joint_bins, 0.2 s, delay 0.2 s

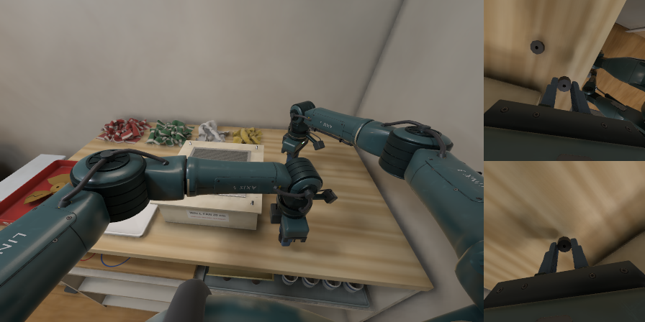R joints 78 34 -87 49 -95 80 -21, 605 -322 55, 1 0 -100, -60 80 -1, 26. L joints 82 -18 -100 76 -96 81 -8, 333 -181 69, 0 0 -100, -97 22 0, 25. Torso joints 415. Base. Camera 112 -19 532, 74 -17 -65, -22 -98 0

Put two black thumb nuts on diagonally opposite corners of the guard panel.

138 132 129 135 130 138 72 0 140 136 141 137 137 140 212 0 128 128 128 128
